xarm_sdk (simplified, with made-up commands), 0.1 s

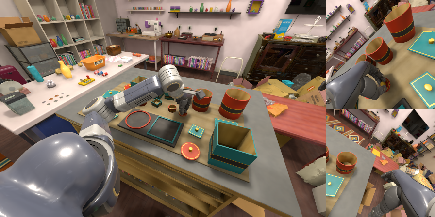R 555 -152 254, 0 0 -100, 100 0 0, 96, tips 15 -12 123, 21 106 124, 4 106 125, -13 107 122, -28 104 102. L 518 227 42, -1 0 -100, -100 -2 1, 5, tips 16 -33 124, 23 -53 125, 6 -53 126, -10 -40 61, -21 -39 55. Base. Head 36 40. Camera 103 50 427, 62 45 -64, 58 -81 0
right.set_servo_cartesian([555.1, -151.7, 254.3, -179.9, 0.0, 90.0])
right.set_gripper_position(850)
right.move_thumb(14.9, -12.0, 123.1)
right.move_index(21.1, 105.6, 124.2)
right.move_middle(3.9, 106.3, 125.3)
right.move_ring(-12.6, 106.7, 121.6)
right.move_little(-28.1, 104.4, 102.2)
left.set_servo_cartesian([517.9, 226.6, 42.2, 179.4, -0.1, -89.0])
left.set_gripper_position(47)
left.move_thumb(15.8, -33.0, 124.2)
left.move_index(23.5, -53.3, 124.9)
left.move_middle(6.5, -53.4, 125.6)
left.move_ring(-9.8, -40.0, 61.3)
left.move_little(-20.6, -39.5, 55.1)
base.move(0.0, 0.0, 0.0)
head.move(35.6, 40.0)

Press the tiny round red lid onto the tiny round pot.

right.set_servo_cartesian([554.9, -151.7, 254.5, -180.0, 0.0, 90.0])
left.set_servo_cartesian([518.9, 245.2, 68.5, 179.8, 0.2, -88.5])
left.set_gripper_position(0)
left.move_thumb(15.1, -41.5, 122.0)
left.move_index(22.7, -49.8, 124.0)
left.move_middle(6.1, -48.6, 123.5)
left.move_ring(-9.8, -40.6, 58.7)
left.move_little(-20.0, -39.9, 54.2)
head.move(35.4, 39.9)
